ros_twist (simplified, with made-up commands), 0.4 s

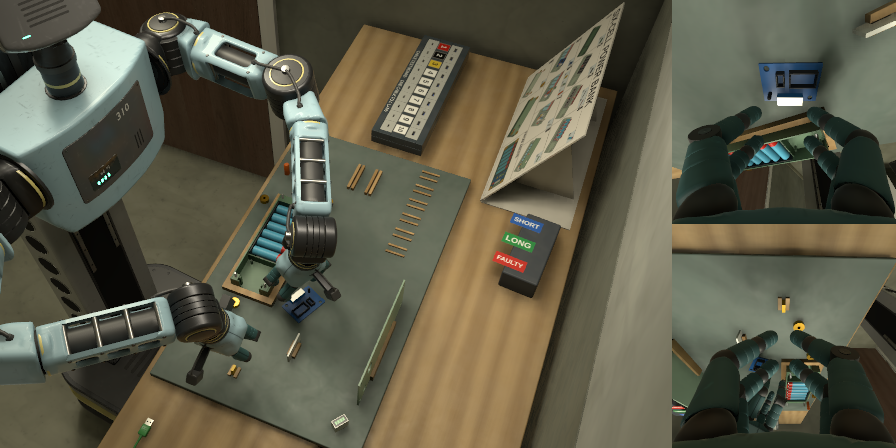R 457 -158 104, -5 31 -95, -99 -14 1, 12, tips 19 -14 131, 19 14 131, -19 14 131, -19 -14 131. L 469 21 64, -28 13 -95, -33 -94 -3, 46, tips 19 32 131, 19 -31 131, -19 -31 131, -19 31 131. Base. Camera 890 -573 1199, -29 52 -80, 87 49 0

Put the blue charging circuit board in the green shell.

right_twist: {linear: {x: 0.000, y: 0.000, z: 0.000}, angular: {x: 0.00, y: 0.00, z: 0.00}}
right_gripper: {position: 0.012}
right_thumb: {thumb_x: 0.000, thumb_y: 0.000, thumb_z: 0.000}
right_index: {index_x: 0.000, index_y: 0.000, index_z: 0.000}
right_middle: {middle_x: 0.000, middle_y: 0.000, middle_z: 0.000}
right_ring: {ring_x: 0.000, ring_y: 0.000, ring_z: 0.000}
left_twist: {linear: {x: 0.003, y: -0.004, z: -0.052}, angular: {x: 0.00, y: 0.00, z: 0.00}}
left_gripper: {position: 0.048}
left_thumb: {thumb_x: 0.000, thumb_y: 0.000, thumb_z: 0.000}
left_index: {index_x: 0.000, index_y: 0.000, index_z: 0.000}
left_middle: {middle_x: 0.000, middle_y: 0.000, middle_z: 0.000}
left_ring: {ring_x: 0.000, ring_y: 0.000, ring_z: 0.000}
cmd_vel: {linear: {x: 0.000, y: 0.000}, angular: {z: 0.000}}
